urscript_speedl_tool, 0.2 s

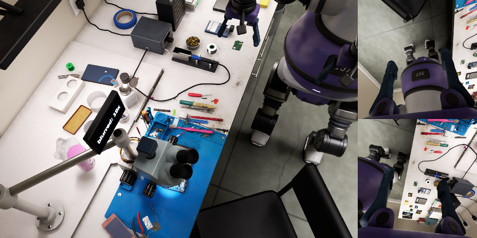R 131 727 660, 0 100 0, -92 0 39, 100. L 380 701 453, 0 100 0, -92 0 39, 100. Camera 1082, -7 88 46, 100 7 0

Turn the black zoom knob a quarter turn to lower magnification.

speedl(in_tool([0.029, -0.005, 0.015, 0.13, 0.09, 0.02]), a=5) # right
rq_move(0) # right
speedl(in_tool([0.000, 0.000, 0.000, 0.00, 0.00, 0.00]), a=5) # left
rq_move(0) # left
